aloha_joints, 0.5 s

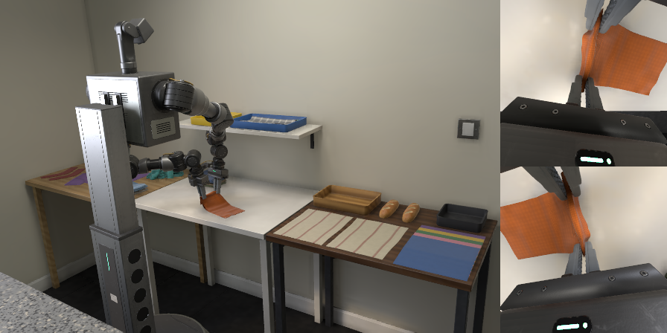R joints 70 -14 -126 44 -57 15 -17, 495 6 868, -15 2 -99, 11 99 0, 8. L joints 9 0 -44 93 -8 -91 45, 402 16 867, 18 -2 -98, -12 -99 0, 9. Torso joints 940. Base. Camera -1066 -1552 1645, 73 62 -29, 63 -77 -6
[0.149, 0.006, -0.762, 1.628, -0.139, -1.590, 0.785, 0.08, 1.216, -0.238, -2.201, 0.774, -0.991, 0.261, -0.304, 0.08, 0.940, 0.000, 0.000, 0.000]

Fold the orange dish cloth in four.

[0.155, 0.003, -0.748, 1.648, -0.165, -1.625, 0.743, 0.04, 1.233, -0.194, -2.151, 0.842, -0.990, 0.221, -0.254, 0.05, 0.940, 0.000, 0.000, 0.000]
